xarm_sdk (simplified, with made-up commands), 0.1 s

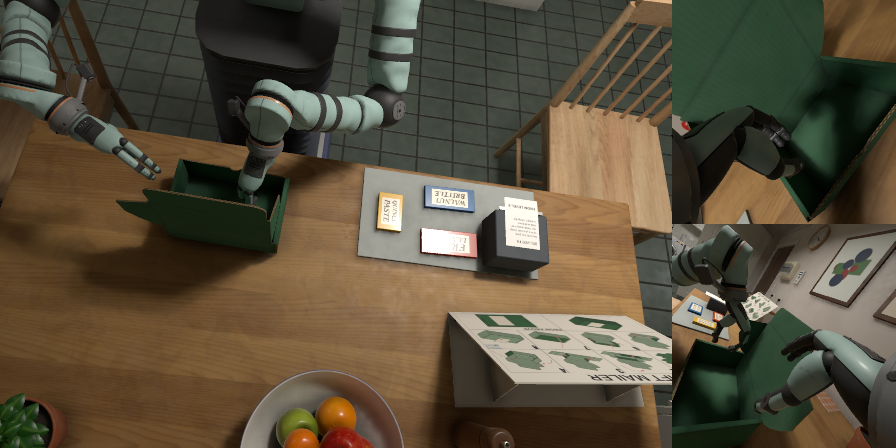R 497 -155 214, 6 51 -86, 54 70 46, 69, tips 13 -2 105, 18 80 106, 3 80 105. L 471 33 120, -14 5 -99, -97 21 15, 29, tips 13 -19 104, 18 -60 105, 3 -60 105. Base. Camera 849 133 977, -35 8 -93, -11 99 12
right.set_servo_cartesian([496.9, -155.4, 213.6, 151.8, -13.4, 149.6])
right.set_gripper_position(723)
right.move_thumb(13.3, -1.6, 104.8)
right.move_index(18.0, 79.5, 105.6)
right.move_middle(3.5, 79.7, 105.1)
left.set_servo_cartesian([470.9, 33.2, 119.8, 171.4, 0.8, -102.6])
left.set_gripper_position(308)
left.move_thumb(12.9, -18.7, 104.0)
left.move_index(17.7, -60.4, 105.0)
left.move_middle(3.2, -60.4, 105.0)
base.move(0.0, 0.0, 0.0)

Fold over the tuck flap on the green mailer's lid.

right.set_servo_cartesian([509.2, -145.5, 248.5, 148.1, -16.9, 150.6])
right.move_thumb(13.2, -1.4, 104.8)
right.move_index(17.9, 79.7, 105.5)
right.move_middle(3.5, 79.9, 105.1)
left.set_servo_cartesian([472.5, 28.7, 111.1, 174.6, 2.9, -115.5])
left.set_gripper_position(309)
left.move_thumb(13.0, -18.4, 104.1)
left.move_index(17.7, -61.1, 105.4)
left.move_middle(3.2, -60.6, 105.1)
